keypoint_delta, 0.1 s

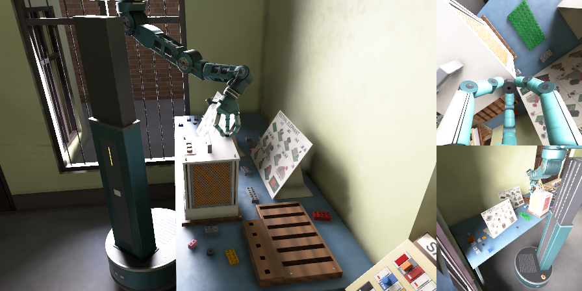R 35 508 1142, -1 100 0, 88 0 47, 23, tips 0 -20 152, 17 10 152, -17 10 152. Base. Camera 1565, 0 44 90, 100 1 0

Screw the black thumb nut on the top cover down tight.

R500499499497501496504501502t500499500i500501500m498501500 B500500500
